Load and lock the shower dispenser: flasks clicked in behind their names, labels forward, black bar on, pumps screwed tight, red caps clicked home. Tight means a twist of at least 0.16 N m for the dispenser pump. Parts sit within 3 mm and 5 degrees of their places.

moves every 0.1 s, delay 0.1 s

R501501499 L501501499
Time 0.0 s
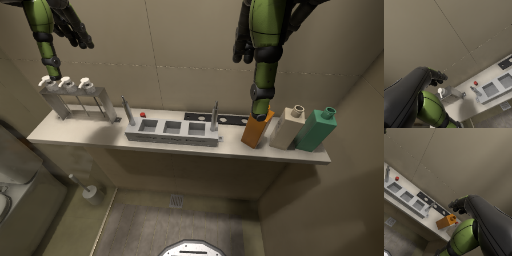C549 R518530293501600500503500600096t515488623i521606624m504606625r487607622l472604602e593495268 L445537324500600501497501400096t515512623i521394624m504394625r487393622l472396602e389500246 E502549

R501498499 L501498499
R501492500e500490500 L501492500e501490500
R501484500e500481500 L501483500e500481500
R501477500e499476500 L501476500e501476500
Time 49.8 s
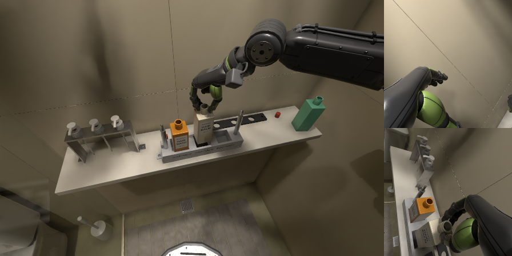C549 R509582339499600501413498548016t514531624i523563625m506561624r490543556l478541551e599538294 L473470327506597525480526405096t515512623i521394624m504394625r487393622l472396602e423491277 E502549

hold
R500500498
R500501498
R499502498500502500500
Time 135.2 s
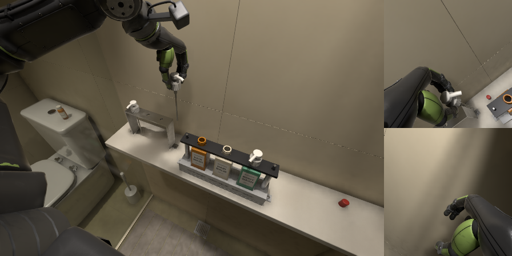C544 R580461302507596526523473593052t515513624i524581626m506580625r490540566l479539559e586490236 L490556349500600501454501411023t515473624i524434625m507436625r490458556l478458551e405534313 E525544

L536501472500457499500e560459514
L537501472500457500500e569456507
L537502472500458500500e573450493
L537501472500457500500e574445477
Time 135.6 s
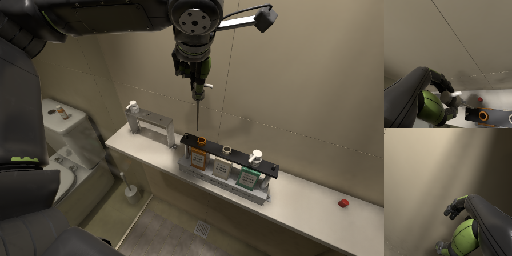C544 R580462302507596526523473593052t515513624i524581626m506580625r490540566l479539559e586490236 L506556337500600501515501401023t515473624i524434625m507436625r490458556l478458551e429517318 E525544

L535501472500458500500e573449465
L533501474500460500500e570463462
L529501478500466499500e558482472
L520501484500475499500
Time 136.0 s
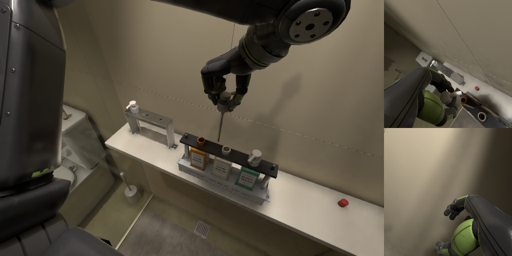C544 R580462302507596526523473593052t515513624i524581626m506580625r490540566l479539559e585490236 L520557327500600501568501427023t515473624i524434625m507436625r490458556l478458551e459497306 E525544

L510502491500486500500
L502503497
hold
L498501499500500499500
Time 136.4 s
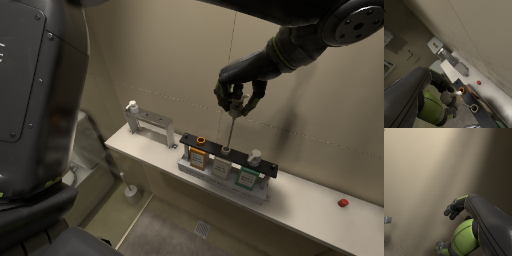C544 R580462302507596526523473593052t515513624i524581626m506580625r490540566l479539559e585490236 L525557323500600501581501441023t515473624i524434625m507436625r490458556l478458551e471496302 E525544

hold
hold
hold
L499501500
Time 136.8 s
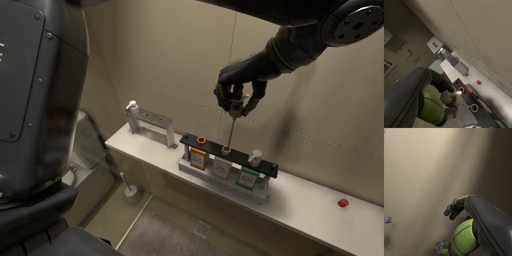C544 R580462302507596526523473593052t515513624i524581626m506580625r490540566l479539559e585490236 L525557323501600501581500441023t515473624i524434625m507436625r490458556l478458551e471496302 E525544

hold
L497502501
hold
hold
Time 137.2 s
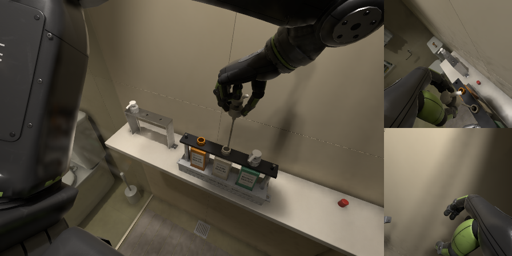C544 R580462302507596526523473593052t515513624i524581626m506580625r490540566l479539559e585490236 L524558324501600501581500441023t515473624i524434625m507436625r490458556l478458551e471496302 E525544

hold
L498503499500500501500
L498507499
L498517499t500483495r499499500
L499527499
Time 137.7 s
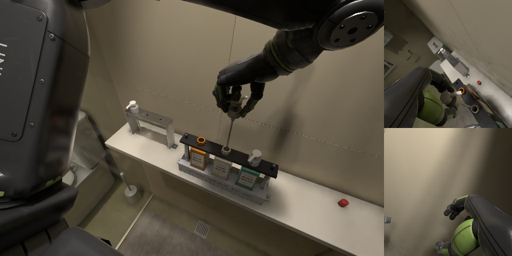C544 R580462302507596526523473593052t515513624i524581626m506580625r490540566l479539559e585490236 L524559324500600501581501441023t515473624i524434625m507436625r490458556l478458551e471497303 E525544

L499533499
L499534499
L499534499e508509507
L499533499t502484496e508509506
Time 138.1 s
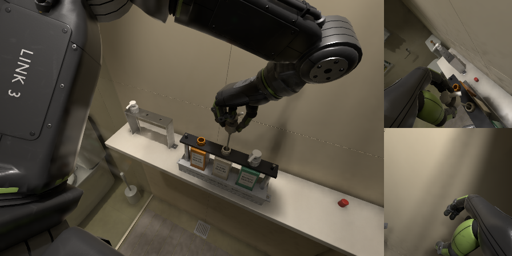C544 R580462302507596526523473593052t515513624i524581626m506580625r490540566l479539559e585490236 L524572324500600501581501441023t514473624i524434625m507436626r489457556l478458551e473501307 E525544

L498532499e508511507
L498530499e507512507
L499522499e506508505
L499514499e504505503
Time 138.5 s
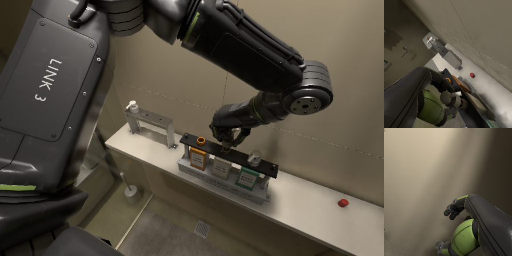C544 R580462302506596526523473593052t515513624i524581626m506580625r490540566l479539559e585490236 L524585324499600501581501441023t514473624i524434625m507436626r489457556l478458551e477506310 E525544

L499506499e501502501
Le500501500
Lt503484496
hold
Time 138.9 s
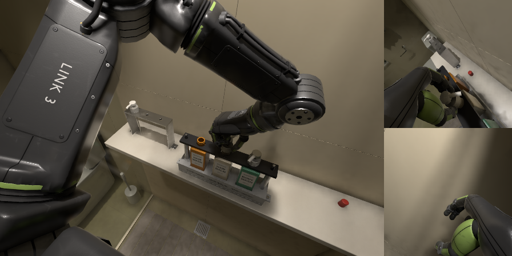C544 R580462302507596526523473593052t515513624i524581626m506580625r490540566l479539559e585490236 L524589324499600501581501441023t514473624i524434625m507436626r489457556l478458551e478507310 E525544

hold
L499501500
L499502500
L499503500500500501500
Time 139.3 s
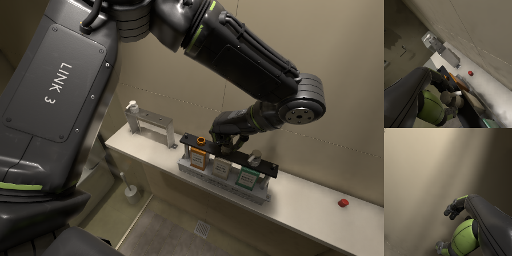C544 R580462302507596526523473593052t515513624i524581626m506580625r490540566l479539559e585490236 L524589324500600501581501441023t515473624i524434625m507436626r489457556l478458551e478507310 E525544

L499504500
L499505499
L499505499
L499505499
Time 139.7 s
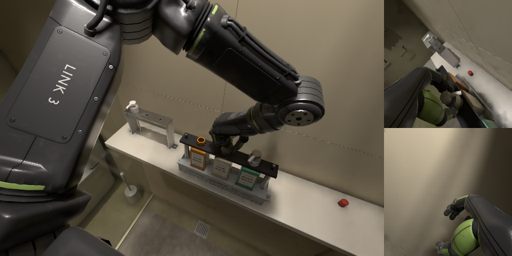C544 R580462302507596526523473593052t515513624i524581626m506580625r490540566l479539559e585490236 L524590324499600501581501441023t515473624i524434625m507436626r489457556l478458551e479508311 E525544

L499505500
L499505500
L499504499
L499503499
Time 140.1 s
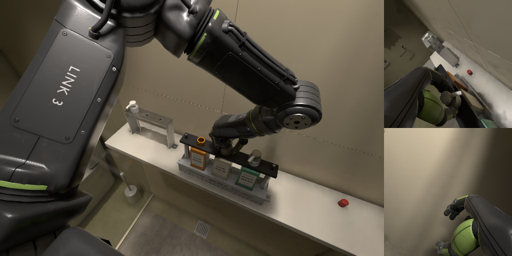C544 R580462302507596526523473593052t515513624i524581626m506580625r490540566l479539559e585490236 L524592324499600500581501441023t515473624i524434625m507436626r489457556l478458551e480509311 E525544

L499501500
hold
hold
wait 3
L498501499500523500500e485500506
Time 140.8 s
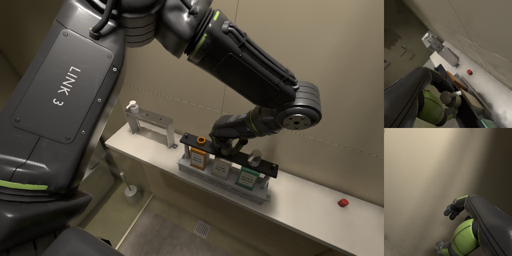C544 R580462302507596526523473593052t515513624i524581626m506580625r490540566l479539559e585490236 L524592324499600501581501441023t515473624i524434625m507436626r489457556l478458551e480509311 E525544

L498502500499546499500e467503515
L498502500499556499500e455509522
L498502500500557499500
L498502501500556499500
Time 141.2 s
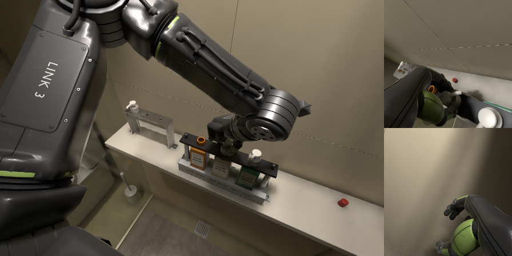C544 R580462302507596527523473593052t515513624i524581626m506580625r490540566l479539559e585490236 L524592324499600501529501404023t516473624i524434625m507436625r489457556l478458551e468511317 E525544

L499502500500556500500t501485496i499508498m500505498
L499502500500556500500e441513507
L499502500499555500500
L499502500500549500500
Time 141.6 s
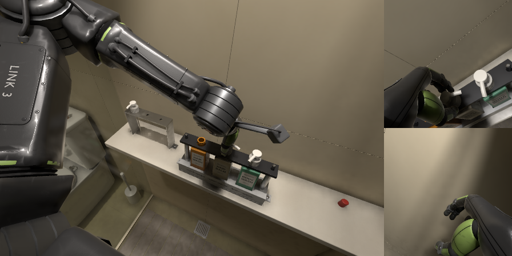C544 R580462302507596526523473593052t515513624i524581626m506580625r490540566l479539559e586490236 L524592325499600501449501414023t516473624i524434625m507436625r489457556l478458551e446516321 E525544

L499502500500544500500e464515499
L499502499499540500500
L499502499499537500500
L500502500499535499500e486522505
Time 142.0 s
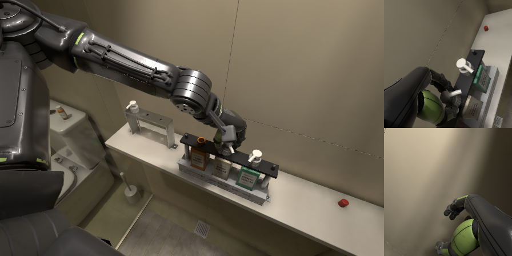C544 R580462302507596526523473593052t515513624i524581626m506580625r490540566l479539559e586490236 L524592325499600502408500461023t516473624i524433625m507436625r489457556l478458551e430522322 E525544

L500501500499535499500e490535510
L500501499499537500500e497546514
L500502499499539501500t499486496e506549515
L500502499499542501500e515546514
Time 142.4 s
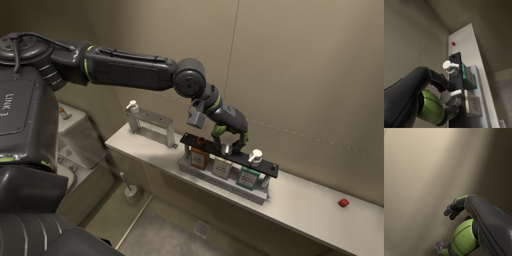C544 R580461302507596526523473593052t515513624i524581626m506580625r490540566l479539559e586490236 L525592325500600502401500514023t516473624i524433626m507436625r489457556l478458551e426536325 E525544

L500502499499548500500
L500501499499547500500
L500501499499529500500
hold
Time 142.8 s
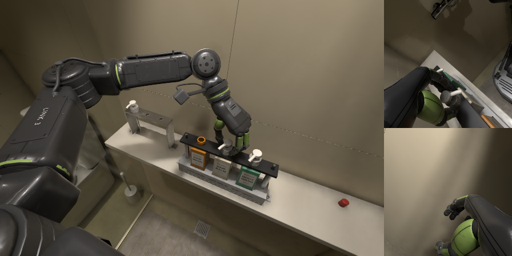C544 R580461302507596526523473593052t515513624i524581626m506580625r490540566l479539559e585490236 L525592325501600501429500570023t516472624i524433626m507435625r489457556l478458551e435550331 E525544

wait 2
L499501499t499491498i499506499m500504499
Lt500498500i500501500m500501500
Lt500502500i500498500m500499500
Lt500503500i500496500m500496500
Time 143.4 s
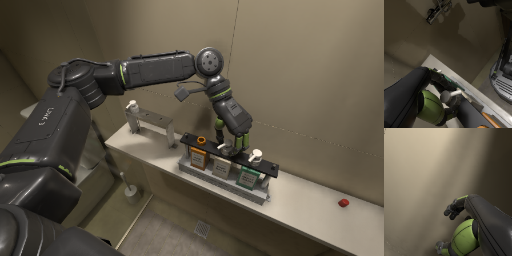C544 R580461302507596526523473593052t515513624i524581626m506580625r490540566l479539559e585490236 L525592325501600501431500572024t515473624i524433626m507435626r489457556l478458551e437551331 E525544

Lt500506500i500494500m500492500r500500501l500500501
L499499499t500507500i500493500m500490500r500502504l500502504
L500489498t500505500i500496500m500494500r500501503l500501503
L500478498500499500500r500502506l501501504
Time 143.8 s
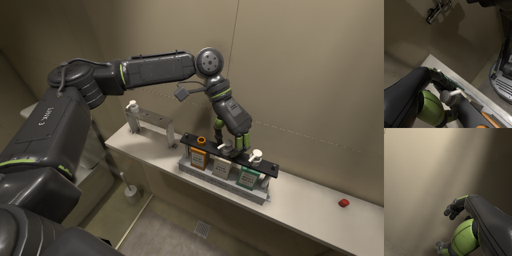C544 R580461302507596526523473593052t515513624i524581626m506580625r490540566l479539559e585490236 L525592325501600501431500572037t515478624i524427626m507427626r490458557l478458552e437551331 E525544

L500474499500488500500m500501500
L500476499500475501500r500500504l501502504
L499485499500464500500r500500502e477481492
L499495499501456500500i499501500r500500502l501501503e472474488
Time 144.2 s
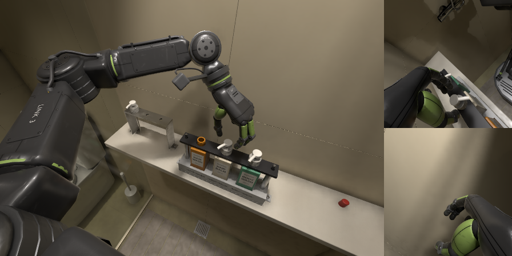C544 R580461302507596526523473593052t515513624i524581626m506580625r490540566l479539559e585490236 L525582325500600500419500559041t515481624i524425626m507425626r490460563l478460556e434546330 E525544

L499500499501453500500r500500502e477472487
L499501498500455500500
L499501498500456499500l500500501
L500501498500457499500
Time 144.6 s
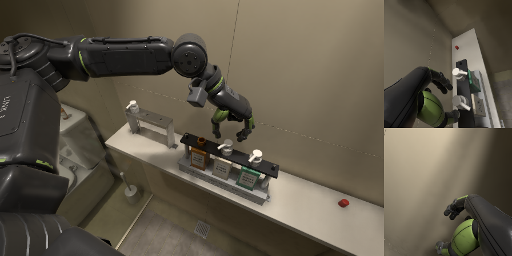C544 R580461302507596526523473593052t515513624i524581626m506580625r490540566l479539559e586490236 L525580325499600501400499498040t515481624i523426626m507426626r490459566l479461559e425536325 E525544

L501500498500457500500e513474496
L500501498500455500500e523468495
L500501498501452500500
L500500498501448500500
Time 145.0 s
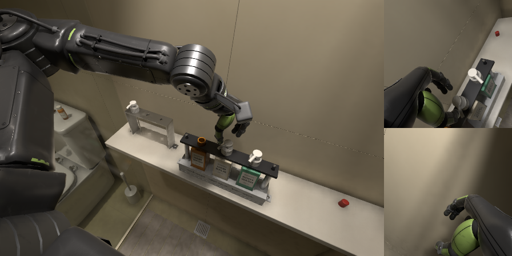C544 R580462302507596526523473593052t515513624i524581626m506580625r490540566l479539559e586490236 L524581324500600500421500438040t515481624i523426626m507426626r490459566l479461560e430525323 E525544

L500500498500445501500e554472494
L500501498500442501500
L501501498501442501500e559481489
L500501498501442501500
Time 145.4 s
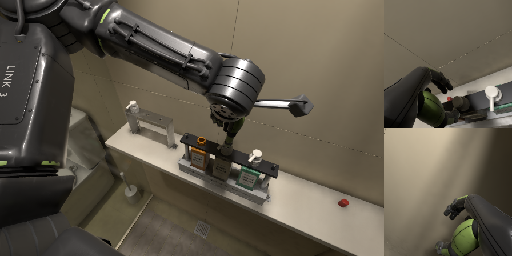C544 R580462302507596526523473593052t515513624i524581626m506580625r490540566l479539559e586490236 L524581324500600500489500401040t515481624i523426626m507426626r490459566l479461560e450514321 E525544

L500502497500443501500
L499506497499447501500e540498489
L499516498500461500500e531497489
L499525499500477500500t500494500i500507500m500507500e521504496
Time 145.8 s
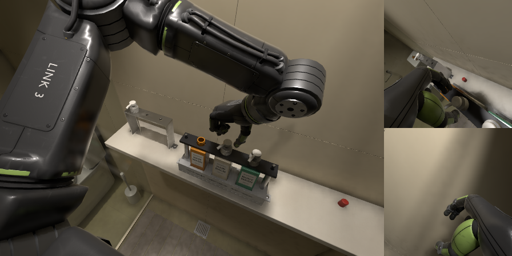C544 R580462302507596526523473593052t515513624i524581626m506580625r490540566l479539559e585490236 L524582324499600500566501425040t515481624i523426626m507426626r490459566l479461560e470512317 E525544

L499527498500490500500t500488500i500513500m500513500
L499522499t500488500i500509499
L498512499t500496500i500504499
Lt501497499i500504499m500502499
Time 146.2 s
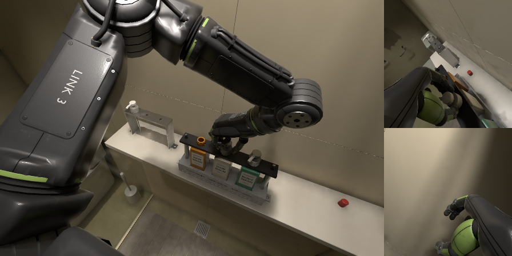C544 R580462302507596526523473593052t515513624i524581626m506580625r490540566l479539559e585490236 L524591324499600501581501441025t515474625i524434626m507435626r490459566l479461560e477514316 E525544

Lt501491497i499506498m499504497r500500498l500500498
L500503499t501485496i499509498m499506497r500500497l501500497
L500503499499504500500t501484496
L499502499499523500500t502485496r500500497l501499497
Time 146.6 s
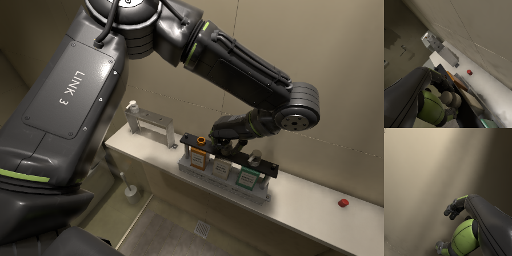C544 R580462302507596526523473593052t515513624i524581626m506580625r490540566l479539559e585490236 L524592324499600501581501441024t515474624i524435625m506436625r490459564l478461558e477515317 E525544

L499502500499544500500i499509498r500500497
L498502500499555499500l501500498e464492505
L498502500500557499500t501487497r500500497l500500498
L499502500500557500500
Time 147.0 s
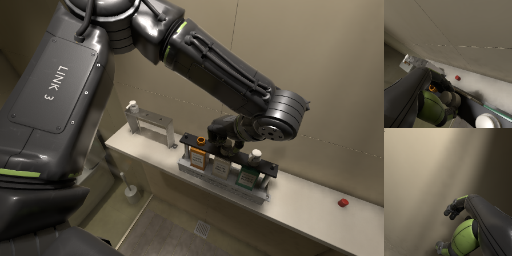C544 R580462302507596526523473593052t515513624i524581626m506580625r490540566l479539559e585490236 L524592324499600501540501408023t515473624i524434626m506436625r490460561l479460555e468513318 E525544

L499502500499557500500t501486496r500499497l500500498e443508509
L499502500499557500500
L499502499500556500500r500499498l500499498e442518504
L499502499500550500500e453514499
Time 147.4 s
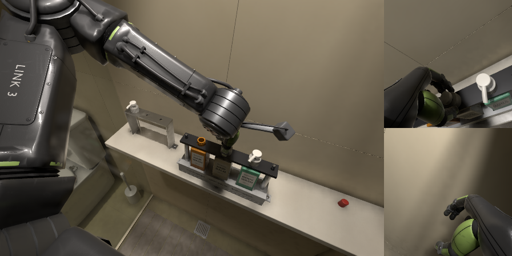C544 R580462302507596526523473593052t515513624i524581626m506580625r490540566l479539559e586490236 L524592325499600501459500409023t516474624i524435626m506437625r490459558l479460553e446516322 E525544

L499502499500545500500e465509496
L499502499499541500500m500504498r500499499l500499499
L499502499499537500500
L499502499500535499500
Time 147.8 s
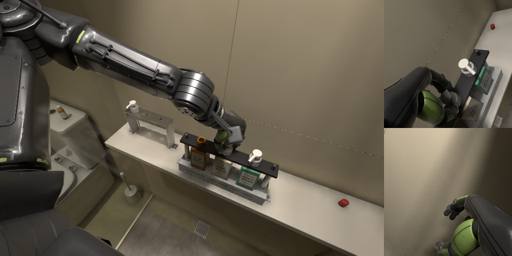C544 R580461302507596526523473593052t515513624i524581626m506580625r490540566l479539559e585490236 L525592325499600501411500455023t516473624i524434626m506436625r490458557l478459551e431521321 E525544

L499502499500535499500e489535511
L499502499500537500500e494547515
L499502499499539500500e504552516
L499502499499541500500e513546514
